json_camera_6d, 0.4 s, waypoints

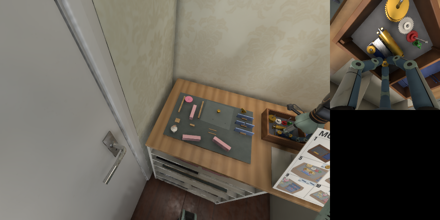R 588 116 705, 0 58 82, 100 0 0, 13, tips 0 -14 146, 13 6 146, -12 8 146. Base. Camera 699, 0 -58 -82
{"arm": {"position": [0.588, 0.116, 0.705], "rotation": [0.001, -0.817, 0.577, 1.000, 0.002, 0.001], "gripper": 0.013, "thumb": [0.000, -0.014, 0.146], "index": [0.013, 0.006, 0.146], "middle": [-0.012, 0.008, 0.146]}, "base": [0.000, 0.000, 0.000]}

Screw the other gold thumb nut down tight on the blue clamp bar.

{"arm": {"position": [0.588, 0.117, 0.705], "rotation": [0.114, -0.812, 0.573, 0.993, 0.094, -0.064], "gripper": 0.012, "thumb": [0.000, -0.015, 0.146], "index": [0.014, 0.007, 0.146], "middle": [-0.014, 0.009, 0.146]}, "base": [0.000, 0.000, 0.000]}
